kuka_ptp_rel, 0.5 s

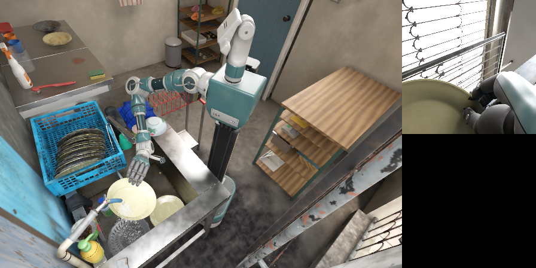R joints 15 66 -59 110 68 51 -47, 503 -176 446, 95 22 -20, 7 49 87, 0, tips 17 58 119, 21 71 125, 4 68 125, -12 65 121, -28 67 109. Torso joints 732. Base. Camera 771 194 1251, -61 -26 -75, -48 87 9

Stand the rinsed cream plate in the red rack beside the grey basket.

PTP_REL {A1 -3.50, A2 -4.24, A3 1.60, A4 0.98, A5 4.45, A6 2.08, A7 -11.97}
